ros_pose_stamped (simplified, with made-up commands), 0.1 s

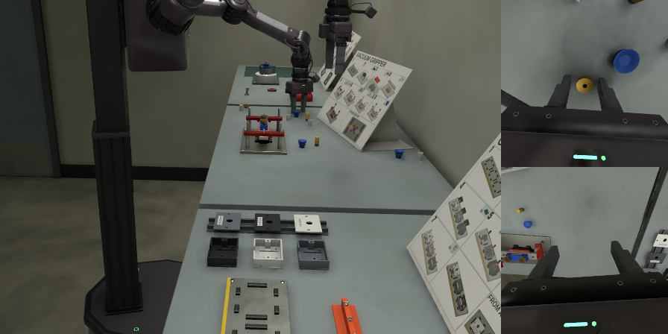R 494 -350 1155, 0 0 -100, -10 -100 0, 79. L 629 299 863, 0 0 -100, -93 -37 0, 41. Base. Camera -57 -1633 1390, 23 91 -36, 97 -24 2
right_pose: {position: {x: 0.4938, y: -0.3499, z: 1.1552}, orientation: {x: 0.999, y: -0.049, z: 0.000, w: 0.001}}
right_gripper: {position: 0.0790}
left_pose: {position: {x: 0.6292, y: 0.2992, z: 0.8634}, orientation: {x: -0.827, y: 0.562, z: 0.000, w: 0.001}}
left_gripper: {position: 0.0407}
base: {forward: 0.0000, left: 0.0000, turn_left: 0.000}

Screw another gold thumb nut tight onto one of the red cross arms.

right_pose: {position: {x: 0.4941, y: -0.3498, z: 1.1551}, orientation: {x: 0.999, y: -0.049, z: 0.000, w: 0.000}}
left_pose: {position: {x: 0.6291, y: 0.2992, z: 0.8635}, orientation: {x: -0.827, y: 0.562, z: 0.000, w: 0.001}}
left_gripper: {position: 0.0007}
base: {forward: -0.0001, left: 0.0000, turn_left: 0.000}
